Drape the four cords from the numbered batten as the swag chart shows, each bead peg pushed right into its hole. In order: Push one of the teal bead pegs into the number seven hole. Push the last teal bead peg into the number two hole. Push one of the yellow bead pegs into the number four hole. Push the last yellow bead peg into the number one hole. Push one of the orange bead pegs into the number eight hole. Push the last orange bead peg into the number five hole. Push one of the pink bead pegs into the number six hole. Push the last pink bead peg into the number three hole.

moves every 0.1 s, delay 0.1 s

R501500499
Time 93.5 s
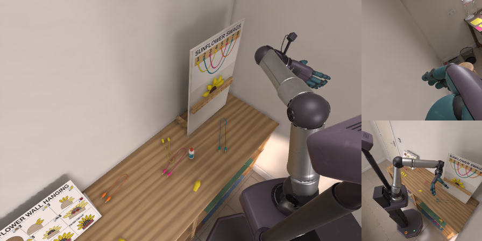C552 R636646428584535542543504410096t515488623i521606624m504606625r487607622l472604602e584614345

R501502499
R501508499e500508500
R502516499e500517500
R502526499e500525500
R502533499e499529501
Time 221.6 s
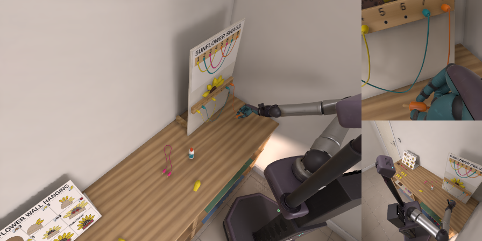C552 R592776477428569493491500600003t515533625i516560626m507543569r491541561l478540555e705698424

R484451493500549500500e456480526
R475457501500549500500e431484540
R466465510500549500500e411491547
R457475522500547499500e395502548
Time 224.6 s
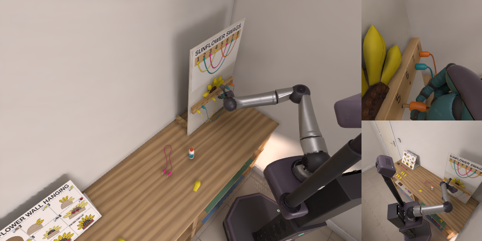C552 R561756501456570556578499562003t515533625i516560626m507543569r491541561l478540555e647699446

R500499500
hold
hold
hold
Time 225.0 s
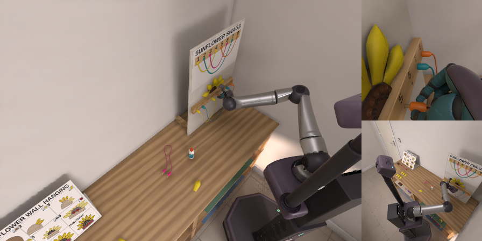C552 R560756501456570556578499562003t515533625i516560626m507543569r491541561l478540555e647699446

hold
hold
hold
hold
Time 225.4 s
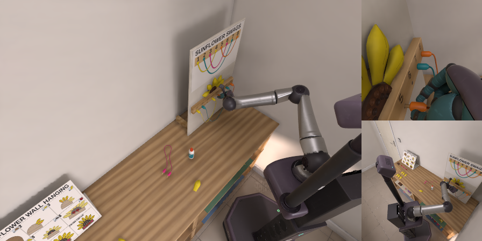C552 R560756501456570556578499562003t515533625i516560626m507543569r491541561l478540555e647699446

hold
R500499500
hold
R500499501
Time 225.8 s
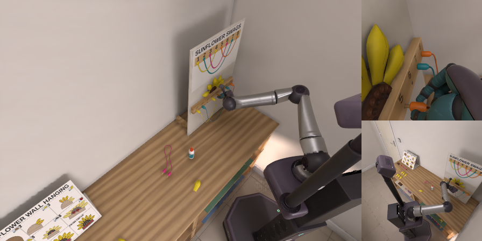C552 R560756501456570556578499562003t515533625i516560626m507543569r491541561l478540555e647699446

hold
hold
Rt503507499
hold
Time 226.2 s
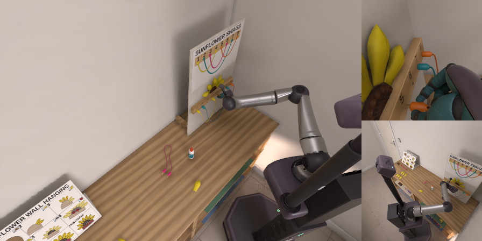C552 R560756501456570556578500562003t514534625i516560626m507543569r491541561l478540555e647699446

hold
Rt501504499i500497499
R502499500501499501500t500500499i500501500
R504502499506494505500t500498500i500502500
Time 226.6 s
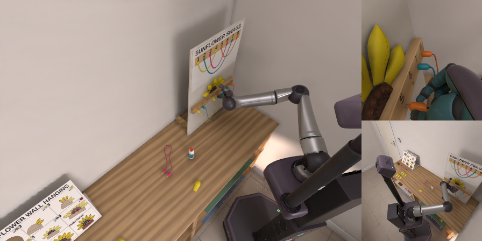C552 R560756501455570556578500563004t515533625i515560626m507543569r491541561l478540555e647699446

R505505498511490510500t500496500i500504500
R505505497511490510500t500495500i500504500
R504503497507493507500
Rt500499500m500500502r500500502l500500502
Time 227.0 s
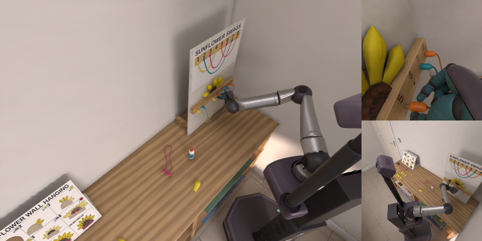C552 R561757501445560558573500569010t514529625i516564626m507543569r491541561l478540555e653700446

Ri499500500m500499503l500499503
Rm500499503
Rm500500502r500500502l501499502
Rt501507500i501493500m500501503r500499504l501499502
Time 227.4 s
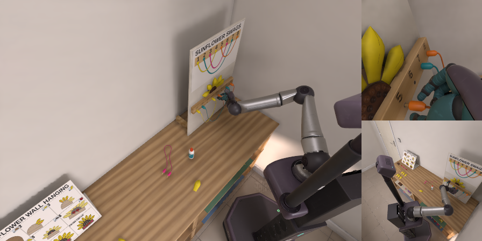C552 R561757501443559558571500570010t514528625i515565626m507542572r491541563l478539558e654700446

hold
Rt500507499i501493499l500500501
Rt500507498i501493498r499500500
Rt502518494i503481493m500500498r499501498l500501498
